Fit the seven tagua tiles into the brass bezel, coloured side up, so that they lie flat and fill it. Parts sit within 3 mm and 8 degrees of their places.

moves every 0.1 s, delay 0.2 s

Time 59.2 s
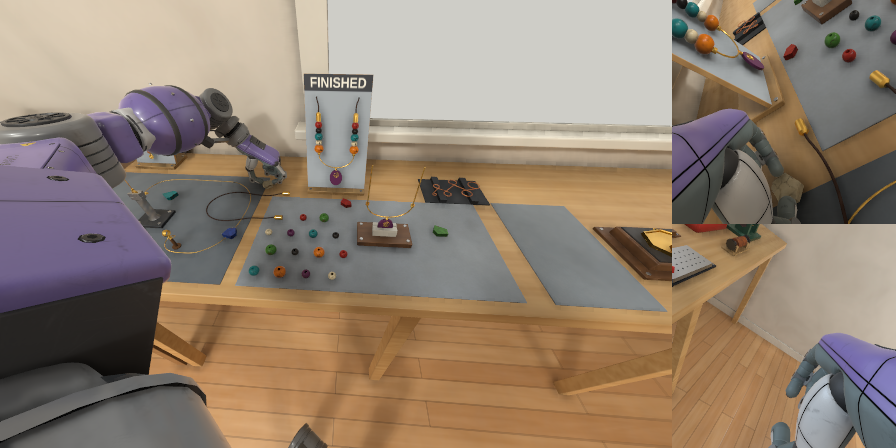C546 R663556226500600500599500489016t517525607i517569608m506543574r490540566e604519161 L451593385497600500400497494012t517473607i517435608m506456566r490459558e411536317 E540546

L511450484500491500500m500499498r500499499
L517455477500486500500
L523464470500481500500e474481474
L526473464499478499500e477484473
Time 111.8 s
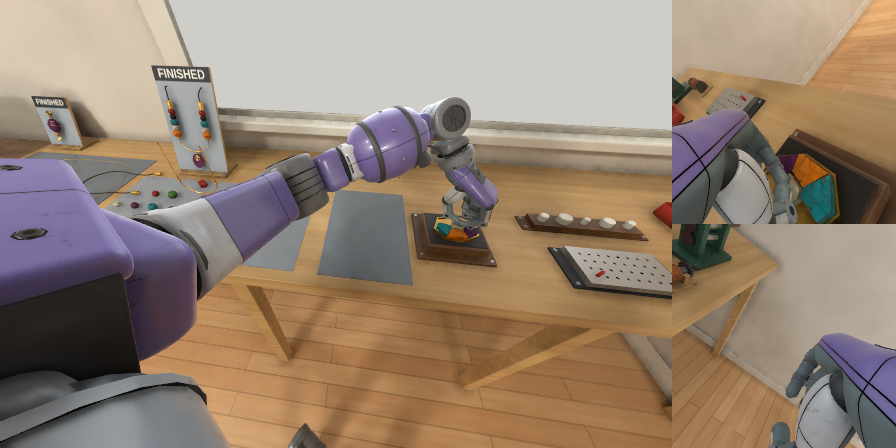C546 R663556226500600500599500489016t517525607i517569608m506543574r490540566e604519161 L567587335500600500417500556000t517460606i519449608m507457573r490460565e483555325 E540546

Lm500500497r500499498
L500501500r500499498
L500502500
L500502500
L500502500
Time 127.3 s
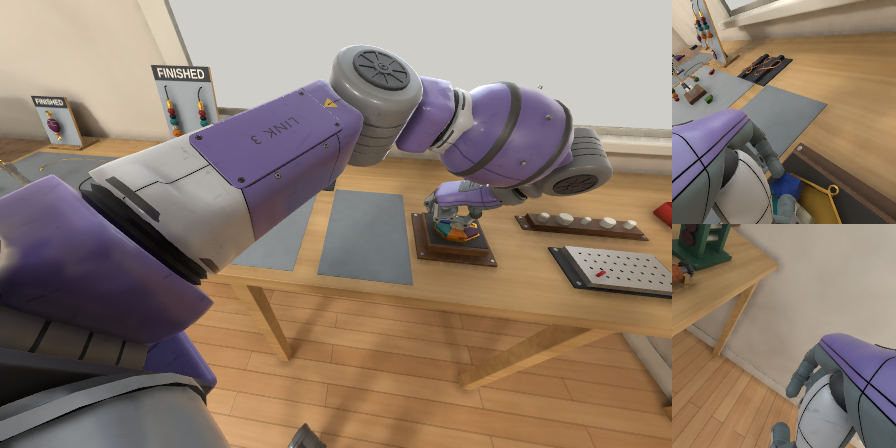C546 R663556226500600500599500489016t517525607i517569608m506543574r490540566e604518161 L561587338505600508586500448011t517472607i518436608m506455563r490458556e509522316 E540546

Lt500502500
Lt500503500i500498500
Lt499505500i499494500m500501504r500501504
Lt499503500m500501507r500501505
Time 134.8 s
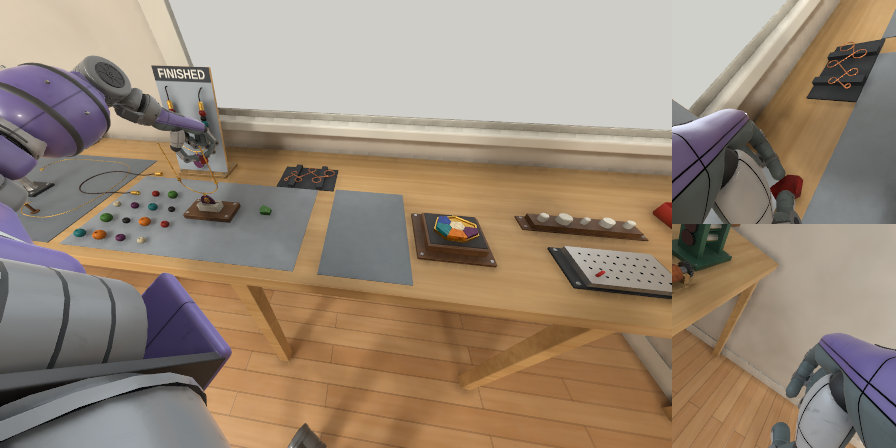C546 R663556226500600500599500489016t517525607i517569608m506543574r490540566e604518161 L417573386499600500434500425006t518468607i518439608m506456564r490458557e393535297 E540546

L567500493500491499500e504498506
L568501490500491499500e507497511
L568500489500491499500e511495516
L566500488500491499500
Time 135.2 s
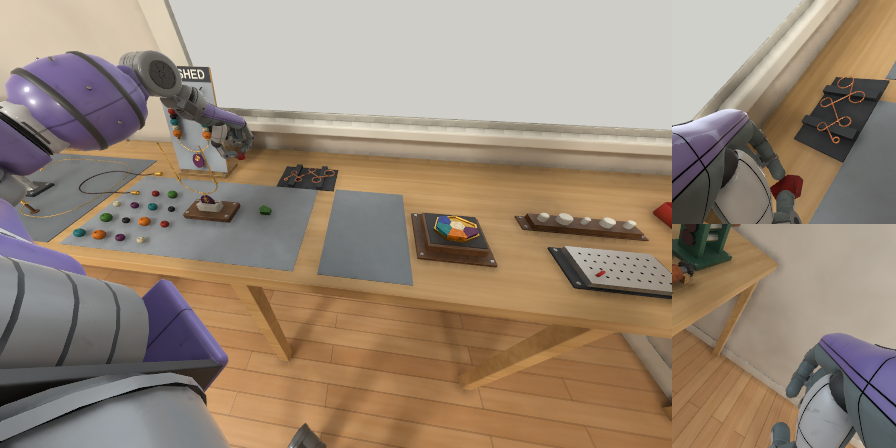C546 R663556226500600500599500489016t517525607i517569608m506543574r490540566e604518161 L445572382499600500444500417007t518468607i518439608m506455563r490457556e395533299 E540546

L566500488500491499500
L565500486500491499500
L565500485500491499500
L564500483500491499500
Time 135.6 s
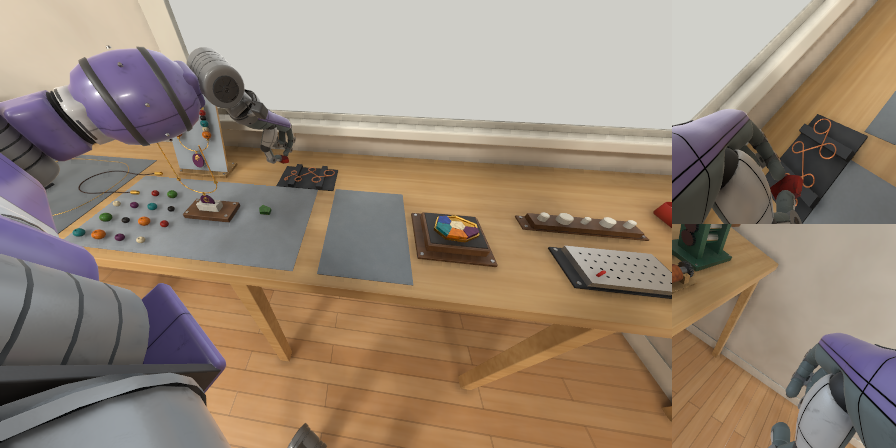C546 R663556226500600500599500489016t517525607i517569608m506543574r490540566e604518161 L473572377500600500455500411007t518468607i518439608m506455563r490457556e403529309 E540546

Re500501500 L565500481499491500500e543484533
L565500481500491500500e548482531
L565499480500491499500e554485529
L563501478500491499500e559488525
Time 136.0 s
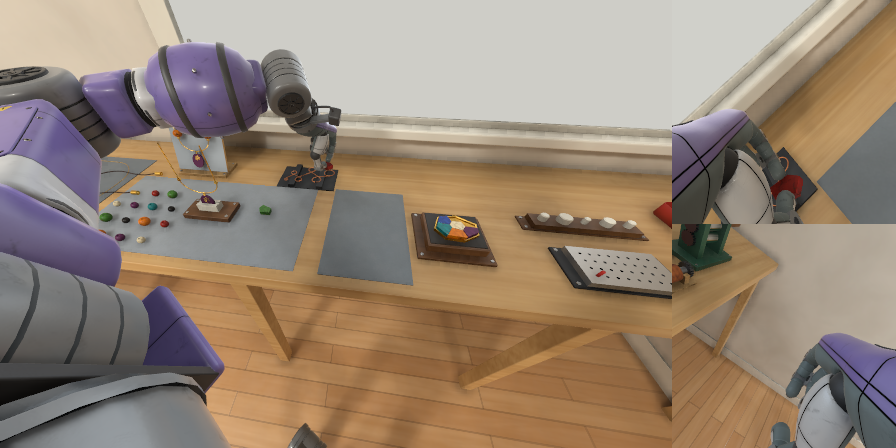C546 R663556226500600500599500489016t517525607i517569608m506543574r490540566e604519161 L501572369500600500467500406007t518468607i518439608m506455563r490457556e420523323 E540546

L562500477500491500500e562487520
L562500475500492500500e565490515
L562500473500492500500e569492509
L561499473500491500500e569495503
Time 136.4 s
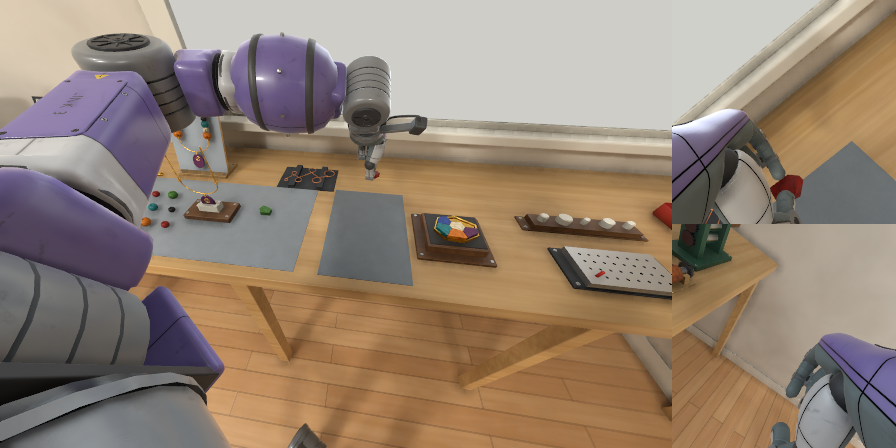C546 R663556226500600500599500489016t517525607i517569608m506543574r490540566e604519161 L528573359500600500479500402007t518468607i518439608m506455563r490457556e447518332 E540546

L562499472500491499500e572495496
L559505471500492499500e568498491
L556514470500493500500
L544522476500494500500
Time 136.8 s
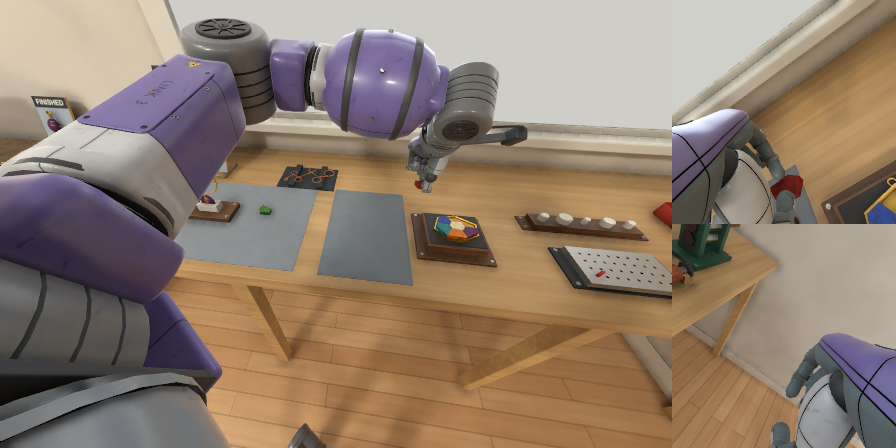C546 R663556226500600500599500489016t517525607i517569608m506543574r490540566e604519161 L554573347500600500492500400007t518468607i518439608m506455563r490457556e477516331 E540546

L527529485
L513525493501498499500
hold
L501502500
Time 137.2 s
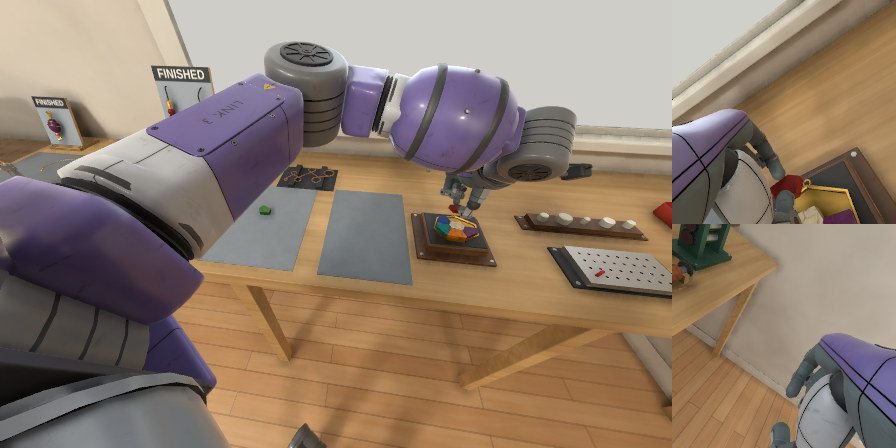C546 R663556226500600500599500489016t517525607i517569608m506543574r490540566e604519161 L567584340500600500499500400007t518468607i518439608m506455563r490457556e492523326 E540546

hold
hold
L499501500500501499500
L498502500501501497500
L498504500501500496500
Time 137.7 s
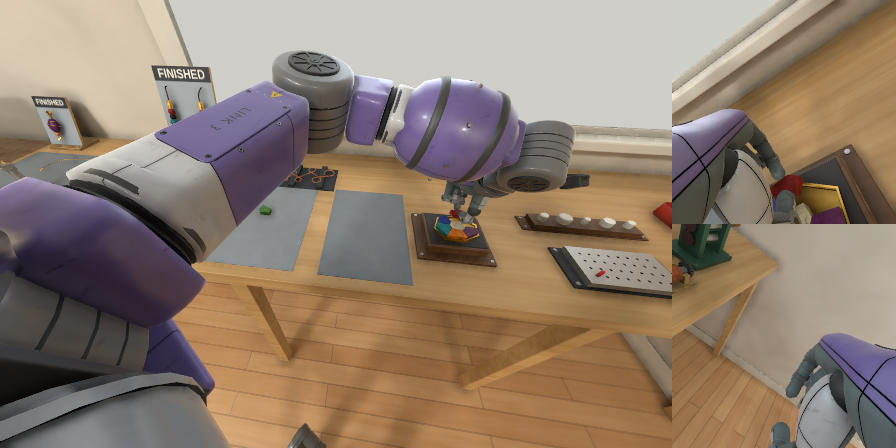C546 R663556226500600500599500489016t517525607i517569608m506543574r490540566e604519161 L567584340501600500499500400007t518468607i518439608m506455563r490457556e492523326 E540546

L499505500
L500504500
L500504500
L500503499
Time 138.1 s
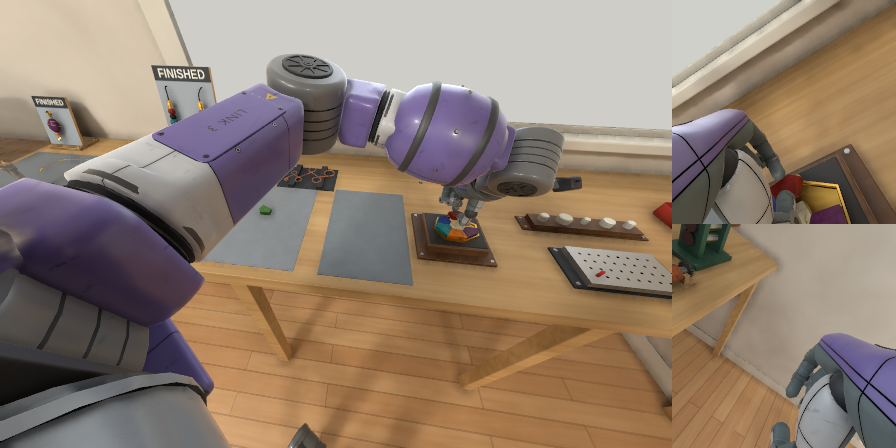C546 R663556226500600500599500489016t517525607i517569608m506543574r490540566e604519161 L567586340504600501499501400007t518468607i518439608m506455563r490457556e491525327 E540546

hold
L500501498
L499502499
hold
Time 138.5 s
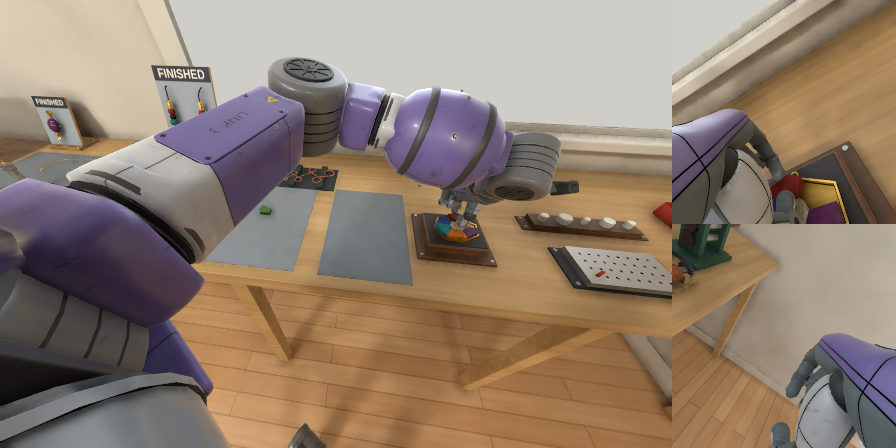C546 R663556226500600500599500489016t517525607i517569608m506543574r490540566e604519161 L567587340504600501499501400007t518468607i518439608m506455563r490457556e491525327 E540546

L500501501
Lt500497499i500504499
Lt500501500i500501500
Li500499500
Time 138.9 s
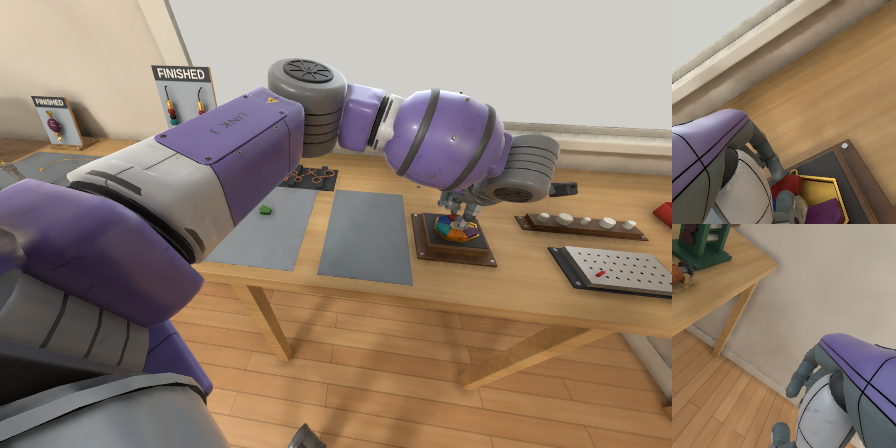C546 R663556226500600500599500489016t517525607i517569608m506543574r490540566e604519161 L567587340504600501499501400007t518468607i518439608m506455563r490457556e491525327 E540546

Lt500502500i500498500
Lt500503500i500495500m500500501r500500501
Lt499504500i499494499m500501505r500501505
Lm500500506r500503506
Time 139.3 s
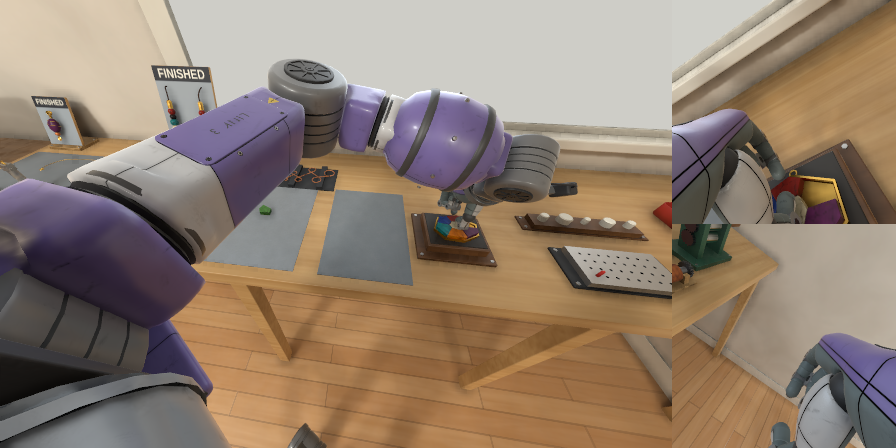C546 R663556226500600500599500489016t517525607i517569608m506543574r490540566e604519161 L567587340504600501499501400010t518471607i518437609m506455563r490457556e491525327 E540546

Lt500501500m500500506r500502507
Lm500500506r500501505
Lm500501505
Lr500500502
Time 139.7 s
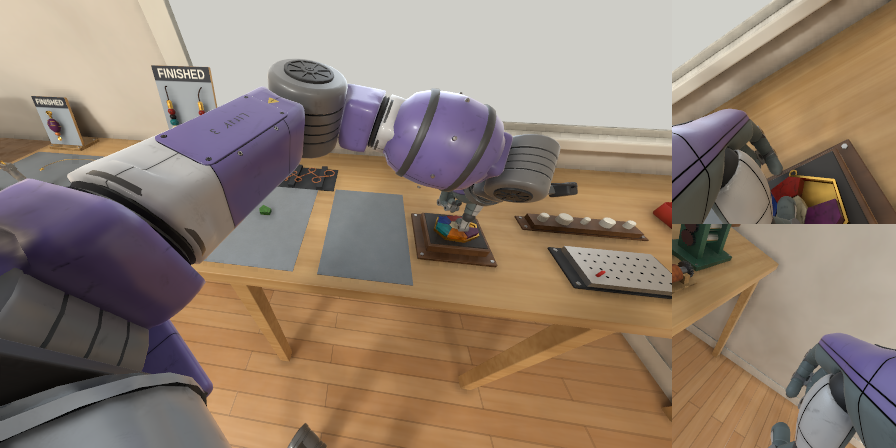C546 R663556226500600500599500489016t517525607i517569608m506543574r490540566e604519161 L567587340504600501499501400014t517473607i517433608m506455570r490460563e491525327 E540546

hold
Lm500500501
L500497500500500502500t499505500i499496500
L501493500499500504500e505492497
L491486502499501504500i500497500e495486501
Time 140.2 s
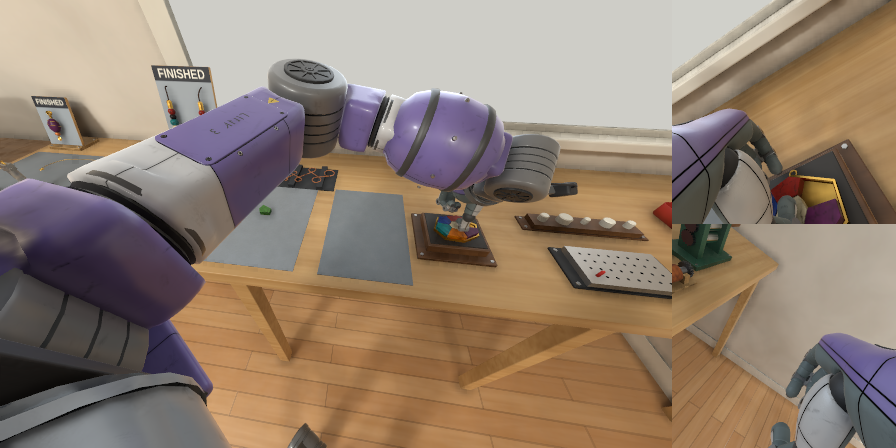C546 R663556226500600500599500489016t517525607i517569608m506543574r490540566e604519161 L567587340504600501499501400014t517473607i517432608m506456574r490460566e491525327 E540546

L474476505499503502500t500501500i500499500
L456476507499504501500
L445486508500505500500
L440496509500506500500
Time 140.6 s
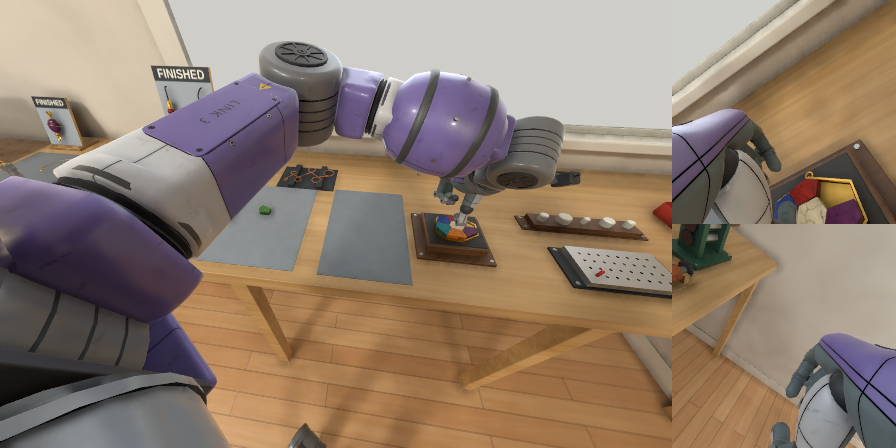C546 R663556226500600500599500489016t517525607i517569608m506543574r490540566e603519161 L559580341500600500496500400021t517478607i517428608m506456574r490460566e481519330 E540546

L438500510500506501500e433499507
L438501510499505501500e431501501
L439500509499505500500e431504492
L438500509500506500500e429508486
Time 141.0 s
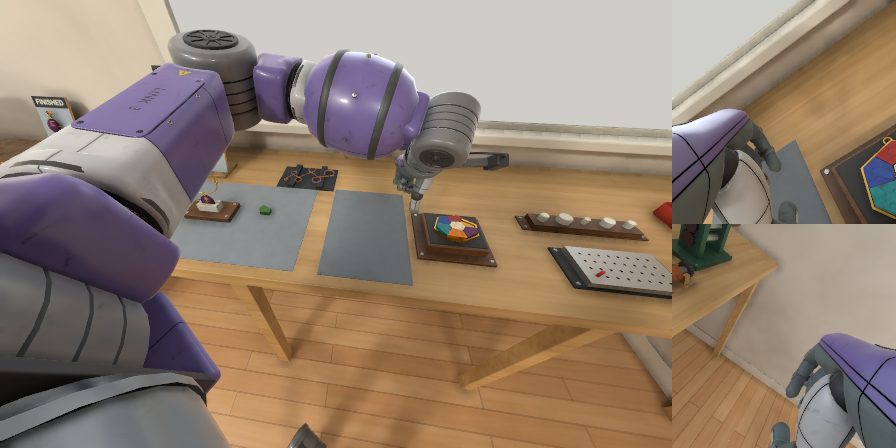C546 R663556226500600500599500489016t517525607i517569608m506543574r490540566e604519161 L534578345500600501487501401021t517478607i517428608m506456574r490460566e453519333 E540546

L438500510500506501500e430509479
L437501510499506501500
L438500510500505500500
L439500509500505500500
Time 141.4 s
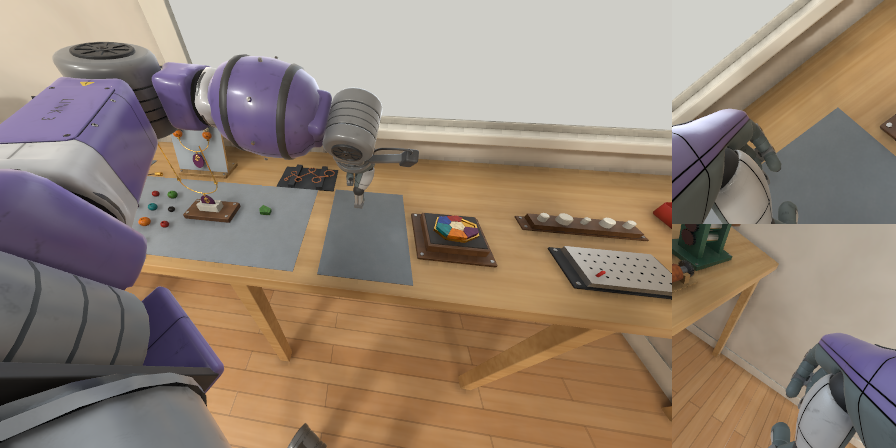C546 R663556226500600500599500489016t517525607i517569608m506543574r490540566e604519161 L504578350500600500477500403021t517478607i517428608m506456574r490460566e423523324 E540546

L439500509500505501500
L438500510500506501500
L438501510499506500500
L441507509500505500500e469520451
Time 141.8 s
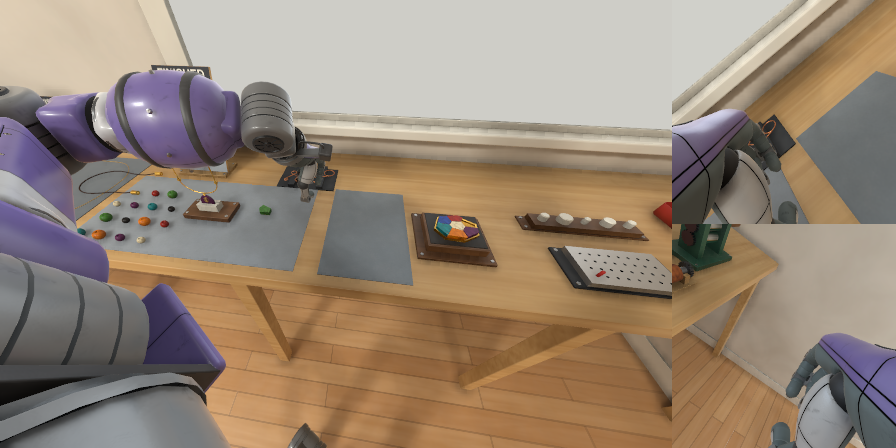C546 R663556226500600500599500489016t517525607i517569608m506543574r490540566e604519161 L478578354500600500470500405021t517478607i517428608m506456574r490460566e399531305 E540546

L444519509500505501500e475517455
L458529506500504501500e485512467
L475534504500502500500
L491528502500501500500
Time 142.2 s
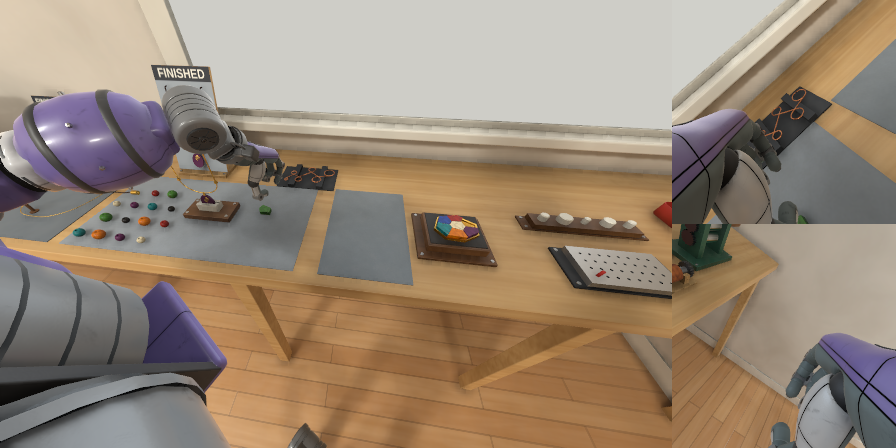C546 R663556226500600500599500489016t517525607i517569608m506543574r490540566e604519161 L455585357500600500463500407021t517478607i517428608m506456574r490460566e388538287 E540546

L497515500
hold
hold
hold
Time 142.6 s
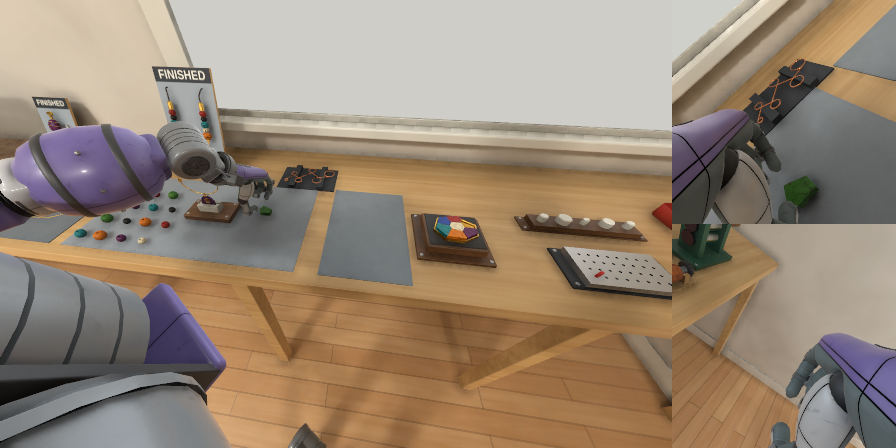C546 R663557226500600500599500489016t517525607i517569608m506543574r490540566e604519161 L453593358500600500462500407021t517478607i517428608m506456574r490460566e387539285 E540546

L504506499t500498500i500502500
L506511498t500496499i500504499m500500498r500500498
L504511499t500499500i500501500m500500499r499500500
L502507500t500497499i500503499m500500499r500500499
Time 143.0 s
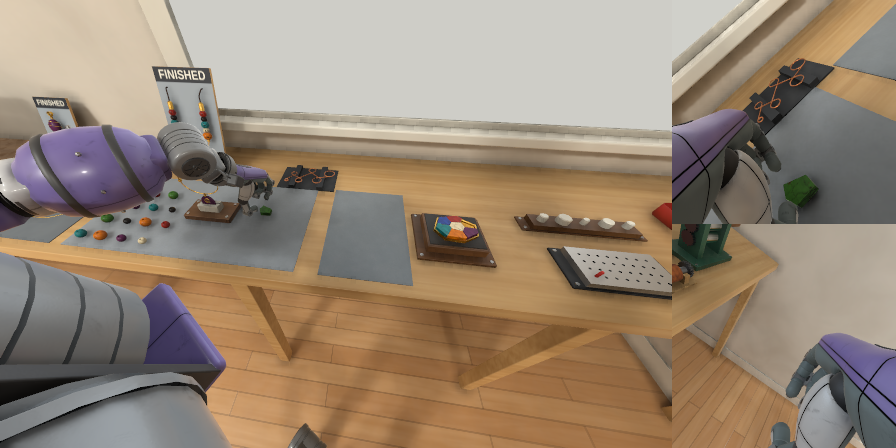C546 R663556226500600500599500489016t517525607i517569608m506543574r490540566e604519161 L454595357500600500462500407019t517477607i517430608m506456574r490460566e388539286 E540546

L501504499t500501500i500499500m500500501r500500501
hold
L499500500
Lt500498501i500502501
